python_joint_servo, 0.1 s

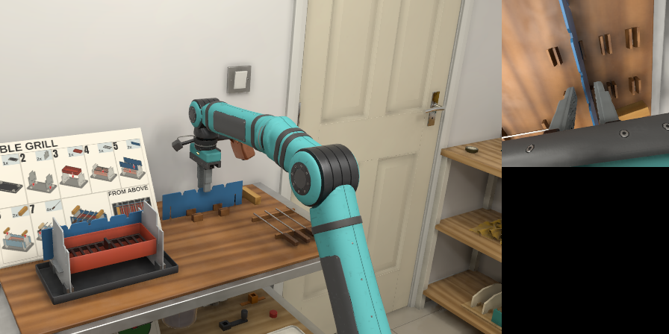R joints -1 26 69 0 84 88, 919 9 96, 0 0 -100, 100 5 0, 26. Camera -498 699 742, 81 -48 -35, -50 -87 6
arm.servo_j([-0.010, 0.459, 1.208, 0.002, 1.469, 1.532])
arm.gripper.move(0.026)

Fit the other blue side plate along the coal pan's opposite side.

arm.servo_j([-0.009, 0.459, 1.240, 0.002, 1.437, 1.532])
